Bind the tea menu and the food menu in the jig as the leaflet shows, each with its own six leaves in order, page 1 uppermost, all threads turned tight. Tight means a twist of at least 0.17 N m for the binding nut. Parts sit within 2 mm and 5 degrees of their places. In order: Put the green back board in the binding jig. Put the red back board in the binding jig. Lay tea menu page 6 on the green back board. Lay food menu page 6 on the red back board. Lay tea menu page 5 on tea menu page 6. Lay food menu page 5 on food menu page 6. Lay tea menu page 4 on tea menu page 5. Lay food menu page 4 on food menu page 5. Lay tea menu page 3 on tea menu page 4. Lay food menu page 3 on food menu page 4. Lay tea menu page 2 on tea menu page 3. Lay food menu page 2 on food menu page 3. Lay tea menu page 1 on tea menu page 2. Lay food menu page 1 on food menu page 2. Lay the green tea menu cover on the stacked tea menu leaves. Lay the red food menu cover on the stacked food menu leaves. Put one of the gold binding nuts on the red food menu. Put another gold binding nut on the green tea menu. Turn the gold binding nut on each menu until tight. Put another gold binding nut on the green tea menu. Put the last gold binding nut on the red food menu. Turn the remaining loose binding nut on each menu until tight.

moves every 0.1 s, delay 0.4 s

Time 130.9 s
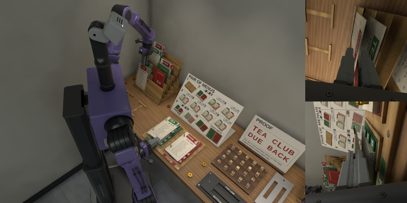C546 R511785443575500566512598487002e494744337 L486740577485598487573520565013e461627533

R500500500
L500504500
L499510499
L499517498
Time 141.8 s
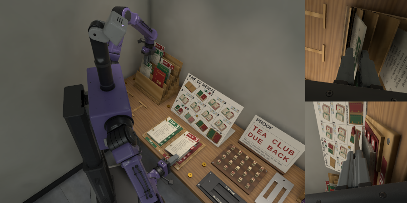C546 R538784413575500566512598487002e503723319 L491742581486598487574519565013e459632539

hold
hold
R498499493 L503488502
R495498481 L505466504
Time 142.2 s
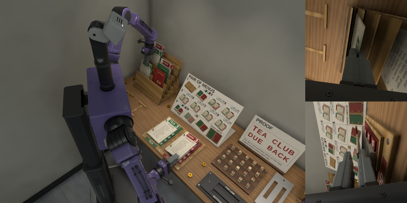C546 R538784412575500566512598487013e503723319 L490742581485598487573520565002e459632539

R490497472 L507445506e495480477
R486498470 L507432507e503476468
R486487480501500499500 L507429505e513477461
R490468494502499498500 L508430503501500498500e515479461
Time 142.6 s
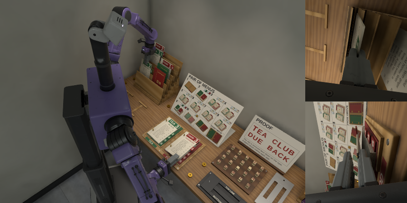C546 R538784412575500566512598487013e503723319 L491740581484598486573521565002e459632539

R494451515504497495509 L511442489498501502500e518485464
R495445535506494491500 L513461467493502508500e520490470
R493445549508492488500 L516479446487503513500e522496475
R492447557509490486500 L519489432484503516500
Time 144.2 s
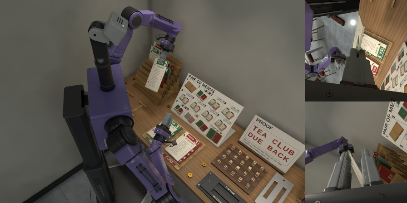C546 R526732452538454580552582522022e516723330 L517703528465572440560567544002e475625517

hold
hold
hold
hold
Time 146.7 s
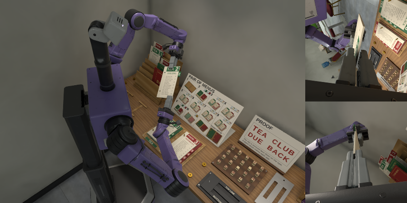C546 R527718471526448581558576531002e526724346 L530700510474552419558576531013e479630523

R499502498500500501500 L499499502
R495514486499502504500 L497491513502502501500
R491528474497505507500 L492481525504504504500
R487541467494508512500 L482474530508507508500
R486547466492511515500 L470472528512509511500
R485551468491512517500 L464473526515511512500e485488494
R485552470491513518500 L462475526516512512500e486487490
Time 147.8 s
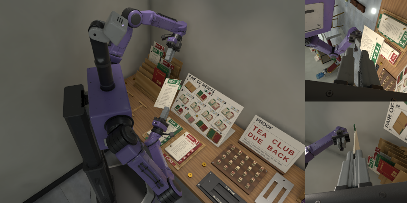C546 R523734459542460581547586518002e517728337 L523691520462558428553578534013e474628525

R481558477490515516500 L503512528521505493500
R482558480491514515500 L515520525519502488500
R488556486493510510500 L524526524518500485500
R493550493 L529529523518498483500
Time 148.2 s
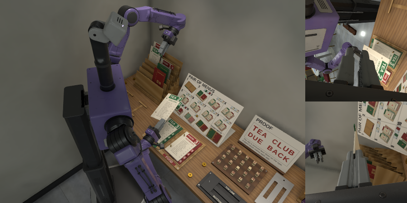C546 R518751450560479577530595502002e507734333 L513685530449567446551574543013e470624521

R498534498 L533530522517496483500
L536530520516495482500
R500506499 L537529519516494482500
L536527518515494482500
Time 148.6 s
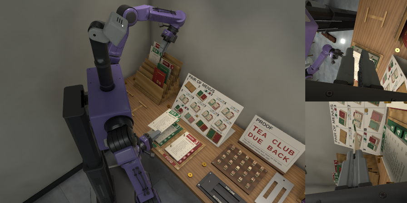C546 R512770444574498568514598489002e497740333 L515690538455581463560558555013e470623519

L526519514511495487500
R500500500
L506504503503499496500
hold
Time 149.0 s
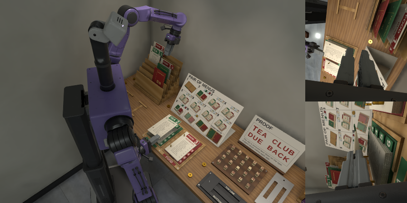C546 R512778443575500566512598487002e495742335 L526699545473593477565536567013e471623519

hold
hold
hold
R500501500 L491499518501502502500
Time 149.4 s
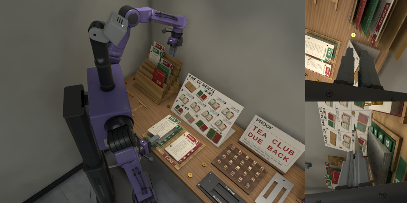C546 R511778443575500566512598487002e495742335 L533704548484598485565522572013e472623518

R500502500501500500500 L482498537502504503500
R499504500 L475497554502506503500
R499506500 L474497560503506502500
R499507500 L474498562503505500500
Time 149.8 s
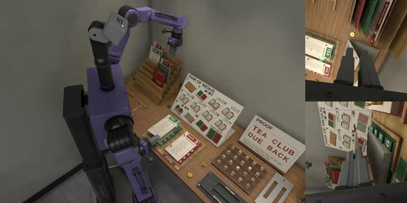C546 R511778443575500566512598487002e495742335 L533704548485598486566521572013e472623518

R500509500 L476499561503505498500
R500509500 L477500561503504496500
R500509500 L478501561504503494500
R500507500 L480502562504502492500
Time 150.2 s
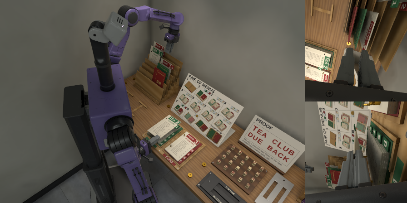C546 R511780443575500566512599487002e494742335 L527703562482598488569521569013e470625524

L481505561504501490500
L484514551504501491500e489515522
L488524537503500493500
L493522521
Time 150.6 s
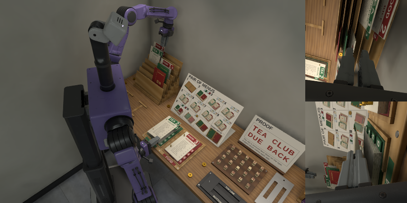C546 R511782443575500566512599488002e494743336 L519703582484598492573517567013e467629532

L497514510
L500505503501500499500
hold
hold
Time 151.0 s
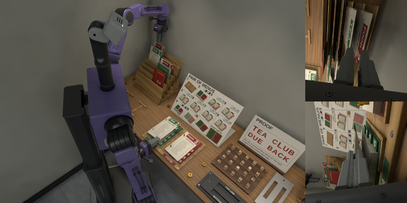C546 R511783443575500566512599487002e494743337 L514707599494600495575508566013e463634540

hold
L500506500
L500513500
L500520499
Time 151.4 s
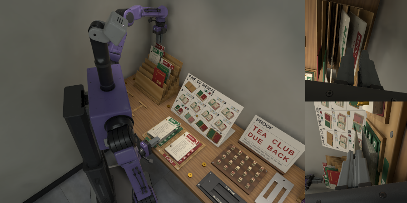C546 R511784443575500566512599487002e494743337 L513711601496600496575506566013e463636542

L501521499
L500516500
R500500501500500500511 L500515500499500500487
hold
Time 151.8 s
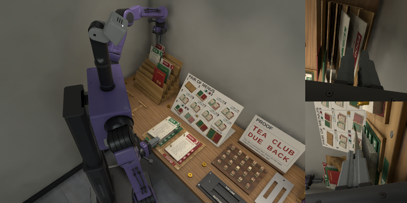C546 R511784443575500566512599487002e494743337 L513712601496600496575506566013e463636542

hold
hold
hold
L501501501501500499500
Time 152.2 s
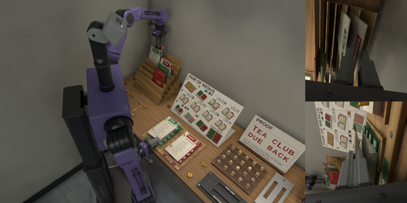C546 R511784443575499566512599488012e494743337 L513717601496600497575505566013e463637543

R499500494 L502488501500500500500
R496498481 L501465500500500501500
R491498471 L500441499499500501500
R486497469 L498427498499500501500
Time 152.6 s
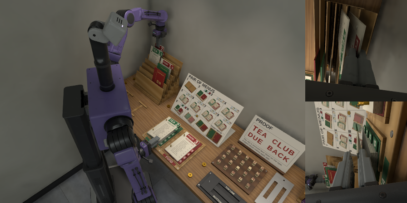C546 R511783443575499566512599488013e494743337 L513717601495600496575507566004e463638543

R487487478501499499503 L498422498500500500500
R494467493502498497500 L501422501503500497500
R504449510504496493509 L502423503505500495500
R513440525506493488500 L503423503506500493500
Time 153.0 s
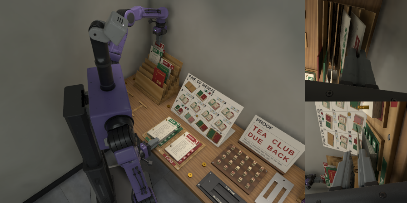C546 R510783439575500566511599487013e493741333 L513710601493600494575509566004e463636542

R518439534509490484500 L503431496504500494500
R520440538510488481500 L504446485499499496500
R521441538511486481500 L505468471492499500500
R521441537510485481500 L507490458484498503500
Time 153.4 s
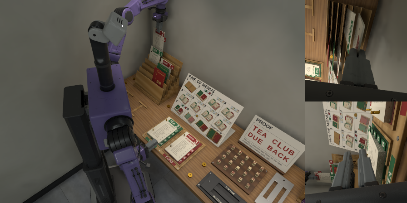C546 R507775434573497568514598489013e494737328 L513685601496600496575506566002e462632538

R521441534510485481500 L508507448478498506500
R520440532509484481500 L508517440475498507500
R519440530509484482500 L508521436474498507500
R519440528509483482500e539473517 L509522433474498507500
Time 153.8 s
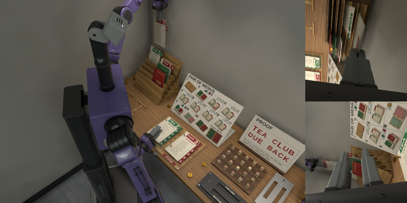C546 R514756446562477575533594502022e503735331 L514666597501600497574501567002e462630536

R516450522507486485500 L510524431474499508500
R510468514505491490500 L511526429475499508500
L513529428476499508500
L513530428477499508500e505498495
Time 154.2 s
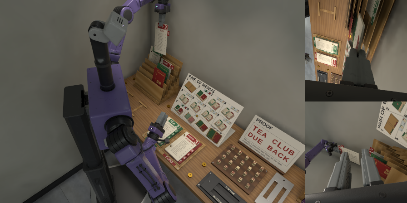C546 R520736457542458580550585518022e514730336 L517669580495596473572522566002e462629535

L513531428479500507500
L513531429480500507500
L514533430481501507500
L515533431482500507500
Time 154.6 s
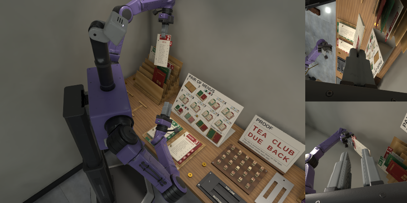C546 R525724462526448581558576530022e522724340 L520677558488585448568545557002e461628534

L515534432484501507500e523508495
L515534432485501507500e527509493
L513528443487500506500e525509494
L508518463
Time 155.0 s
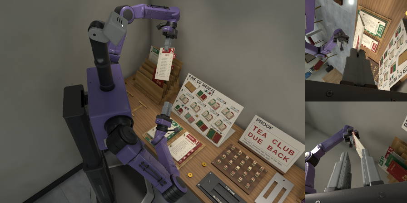C546 R524724462525447581558575531022e522724340 L524687535481570431564562545002e465628532

L504509483
hold
L499501499
hold
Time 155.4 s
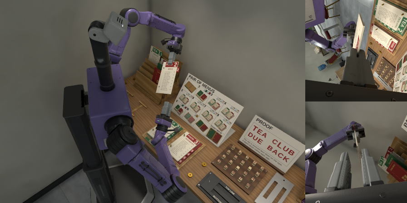C546 R524724462526447581558576531022e522724340 L529698514475556421559574533002e472631530

hold
hold
L500500499
R500499500 L500500499
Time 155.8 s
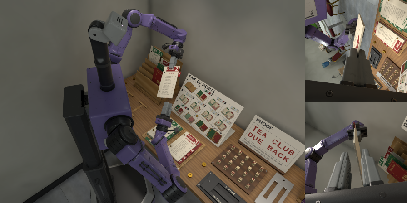C546 R524724462525448581558575531022e522724340 L530700510475552419558575531002e474631530

hold
R501500499
hold
hold
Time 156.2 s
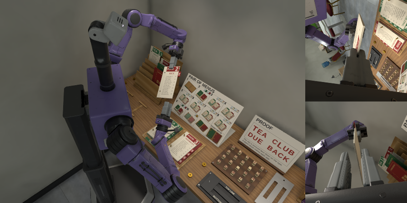C546 R525724462526447581558576531022e522724340 L530700510475552419558575531002e474631530

R500500500
R500499502
R502494508
R504489515
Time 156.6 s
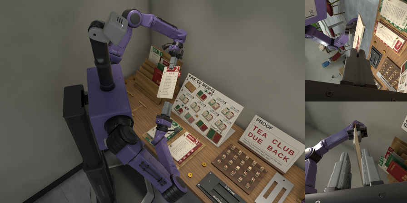C546 R525724462526448581558576531022e522724339 L530700509475552419558575531002e474631530

R506485521
R506484523
R504489517
R503493509
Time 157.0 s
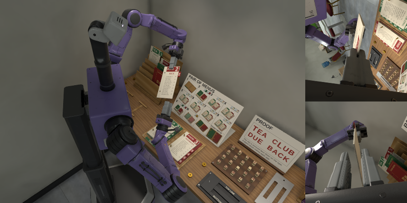C546 R525723463525447581558575531022e523724340 L530700509475552419558575531002e474631530

hold
R500499500500500500478
hold
hold
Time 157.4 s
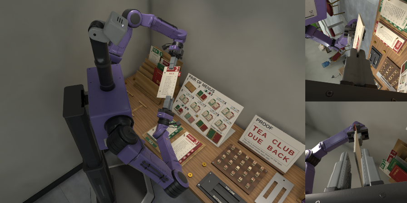C546 R527718470525447581558575531022e525724345 L530700510475552419558576531002e474631530

hold
hold
hold
L500500500500500500511
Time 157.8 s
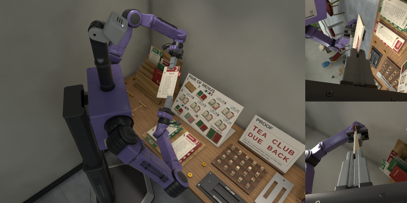C546 R527718470525447581558575531002e525724346 L530700509475552419558575531002e474631530

hold
L500500500
hold
hold
hold
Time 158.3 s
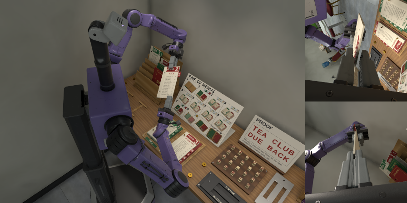C546 R527718470526447581558575531002e525724346 L530700509475552419558576530013e474631530

R500502497500500501500 L500498502
R500512483498501503500 L501491514503501501500
R500525466496502506500 L501483527507503502500
R503536453493504510500 L498479533514505504500
R506541448491506514500 L493479532519507505500
R509543446489508516500 L490483530522507504500
R511544446489509516500 L490487531524508503500
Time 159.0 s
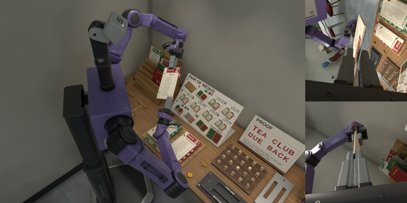C546 R527720468527449582557577529002e525724344 L530699512474553419558575531013e474632530

R512546447489510516500 L492492532524507501500
R512546448490511515500 L495498534525506499500e502488478
R512548449491513515500 L499506535524504496500
R513548449491514514500 L504512535524502493500
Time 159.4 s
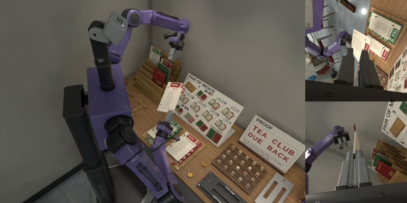C546 R529733451539463584546587517002e518721330 L529693522467567433557571542013e474630529

R513549449492516513500 L507519534523500490500
R514550449493516513500 L510524534523498488500
R513550452494516512500 L512529534522497486500
R512550456495515511500 L514529532520496486500
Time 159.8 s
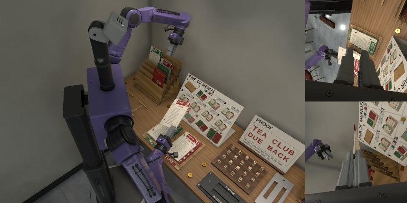C546 R533748435554480582532595502002e510716319 L527692533465582455561556556013e474626523

R508549470496511507500 L510522523515497489500
R504545484 L506512513
R501532495 L502505505504499497500
R500518499
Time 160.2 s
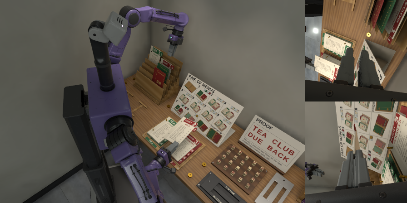C546 R537764418569495572517598491002e504714314 L531700544477594476565533568013e473624519

hold
L500500500
hold
R500499500
